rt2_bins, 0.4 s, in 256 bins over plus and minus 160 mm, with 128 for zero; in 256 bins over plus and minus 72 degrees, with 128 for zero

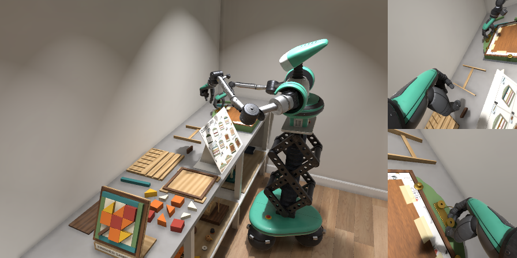R 652 -312 74, -1 0 -100, 87 50 -1, 18, tips 14 30 124, 24 64 125, 6 64 124, -10 40 63, -21 39 57. L 532 237 350, 0 0 -100, -82 57 0, 20, tips 15 -22 124, 15 -71 125, 6 -43 74, -10 -41 66, -21 -39 60. Base. Camera -194 2071 1089, 37 -82 -43, -91 -41 0

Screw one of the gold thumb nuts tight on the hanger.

0 127 129 128 127 128 56 248 128 130 127 128 126 128 128 126 128 128 128 125 129 129 126 128 128 128 128 128 128 203 128 128 128 128 128 128 128 128 128 128 128 128 128 128 128 128 128 128
